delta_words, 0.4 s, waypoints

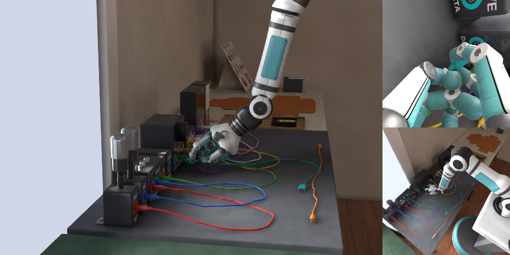R 22 484 1721, -71 70 11, -8 -23 97, 20, tips 0 14 126, 22 -9 146, 12 18 146, 15 -10 104, 22 8 81. Base. Camera 519, 0 21 98, 100 0 0

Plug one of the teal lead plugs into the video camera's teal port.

R left 3 away 2 open 7t500514477i492516494m503482493r497493489l498499512
